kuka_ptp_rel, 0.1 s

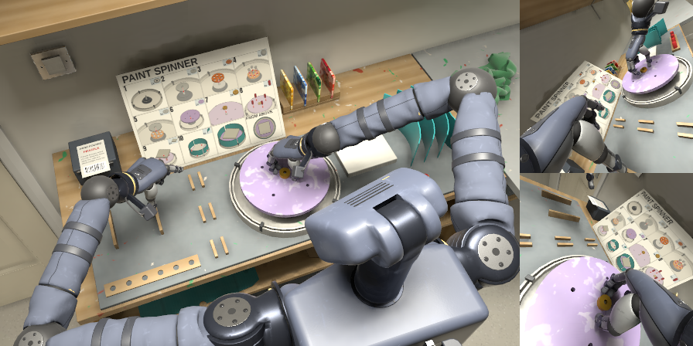R joints 109 25 -125 107 62 -35 62, 526 -19 96, 0 -1 -100, 78 63 -1, 38, tips 14 21 124, 24 73 125, 6 74 126, -10 41 66, -22 39 60. L joints 67 78 -66 109 108 -45 -29, 517 287 179, 16 -19 -97, -63 74 -25, 72, tips 15 13 123, 16 -105 124, 6 -43 74, -10 -40 67, -21 -39 60. Torso joints 677. Base. Camera -208 246 1199, 56 -15 -82, -30 -95 -3

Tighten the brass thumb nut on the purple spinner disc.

R: PTP_REL {A1 1.25, A2 -0.57, A3 -1.93, A4 -1.25, A5 7.95, A6 4.06, A7 -10.81}
R: GRIP(37.7)
L: PTP_REL {A1 0.08, A2 0.02, A3 0.04, A4 0.04, A5 0.01, A6 -0.09, A7 0.07}
L: GRIP(72.2)
